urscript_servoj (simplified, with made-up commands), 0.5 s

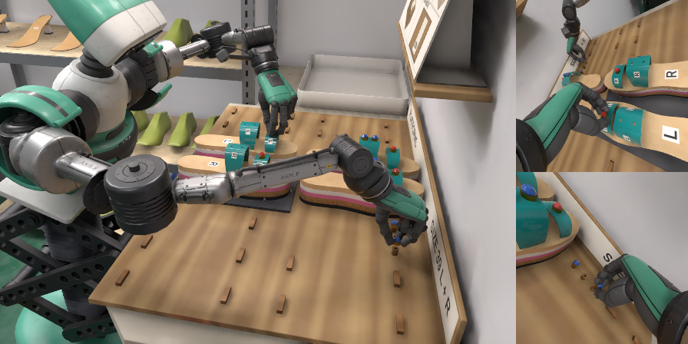R joints 110 29 -83 58 79 -56 10, 782 -151 51, 5 1 -100, 94 34 5, 7, tips 15 35 124, 24 56 126, 6 59 125, -10 43 56, -22 42 51. L joints 118 64 -79 123 96 -67 12, 493 119 120, 0 0 -100, -65 76 0, 8, tips 14 -34 124, 23 -56 125, 7 -58 124, -10 -43 56, -22 -42 51. Torso joints 93. Base. Camera 666 -846 581, -18 84 -51, 98 21 0
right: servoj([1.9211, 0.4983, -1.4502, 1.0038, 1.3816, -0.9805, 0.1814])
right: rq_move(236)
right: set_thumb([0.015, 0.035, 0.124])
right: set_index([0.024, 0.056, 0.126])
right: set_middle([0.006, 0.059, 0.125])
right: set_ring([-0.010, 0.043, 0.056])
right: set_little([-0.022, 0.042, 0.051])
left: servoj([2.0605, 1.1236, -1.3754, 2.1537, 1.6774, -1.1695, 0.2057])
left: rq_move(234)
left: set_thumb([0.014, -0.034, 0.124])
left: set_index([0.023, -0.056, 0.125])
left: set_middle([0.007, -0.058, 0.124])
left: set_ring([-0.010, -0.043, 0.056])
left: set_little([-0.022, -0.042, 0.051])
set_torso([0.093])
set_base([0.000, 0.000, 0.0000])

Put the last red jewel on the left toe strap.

right: rq_move(255)
right: set_thumb([0.017, 0.046, 0.121])
right: set_index([0.022, 0.049, 0.124])
right: set_middle([0.006, 0.055, 0.123])
right: set_ring([-0.011, 0.044, 0.055])
right: set_little([-0.021, 0.041, 0.051])
left: servoj([2.0620, 1.1278, -1.3715, 2.1562, 1.6819, -1.1715, 0.2050])
left: rq_move(222)
left: set_thumb([0.015, -0.031, 0.124])
left: set_index([0.024, -0.058, 0.125])
left: set_middle([0.007, -0.060, 0.124])
left: set_little([-0.021, -0.041, 0.052])
set_base([0.000, 0.000, -0.0001])
